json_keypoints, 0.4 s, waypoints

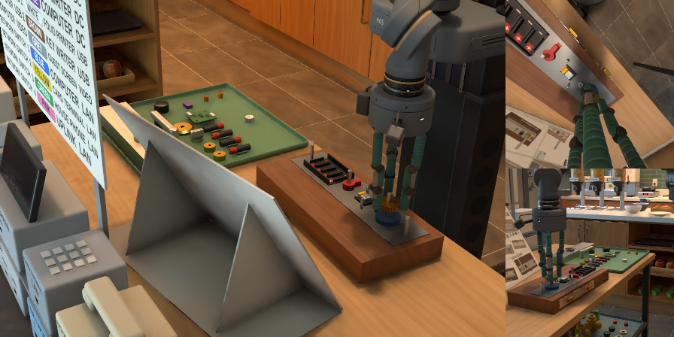R 484 425 914, 1 0 -100, -100 5 -1, 36. Camera 1228 1229 1567, -44 -75 -49, -86 50 1
{"arm": {"points": [482.6, 425.0, 1034.4, 511.7, 423.7, 914.7, 455.5, 426.6, 914.2]}}

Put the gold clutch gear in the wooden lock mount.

{"arm": {"points": [482.3, 424.9, 1014.0, 507.0, 424.0, 894.3, 460.1, 426.3, 893.8]}}
